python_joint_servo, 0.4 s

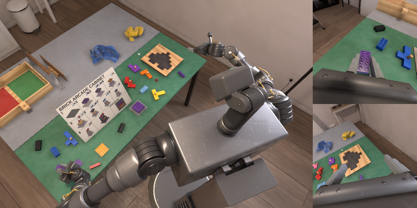R joints 42 36 -34 84 -34 -41 -115, 743 -319 284, 81 12 -57, 14 -99 0, 110. L joints -19 62 -40 79 33 -35 -87, 321 716 46, 57 60 -56, 73 -69 -1, 30. Torso joints 866. Base. Camera -110 324 1297, 45 -20 -87, -35 -94 3
right.servo_j([0.729, 0.625, -0.589, 1.463, -0.592, -0.709, -2.005])
right.gripper.move(0.110)
left.servo_j([-0.337, 1.080, -0.693, 1.380, 0.575, -0.611, -1.524])
left.gripper.move(0.030)
torso.move(0.866)
base.move(0.000, 0.000, 0.000)

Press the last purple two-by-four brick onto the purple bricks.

left.servo_j([-0.317, 1.099, -0.734, 1.601, 0.677, -0.705, -1.717])
left.gripper.move(0.000)
